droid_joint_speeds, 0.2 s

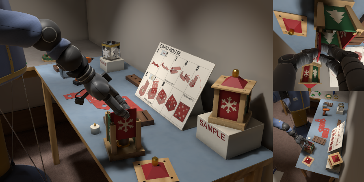R joints 115 47 -124 107 -34 2 20, 888 -175 179, 45 43 -78, -67 74 3, 0, tips 0 -11 176, 15 10 178, -15 10 178. Torso joints 610. Base. Camera 1301 -1001 644, -37 84 -39, 92 40 -1

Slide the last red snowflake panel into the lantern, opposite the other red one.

[-0.23, 0.01, 0.06, -0.02, 0.05, -0.15, -0.07, 1.00, 0.000, 0.000, 0.000, 0.000, 0.000, 0.000, 0.000, 0.000, 0.000, 0.000, 0.000, 0.000, 0.00]
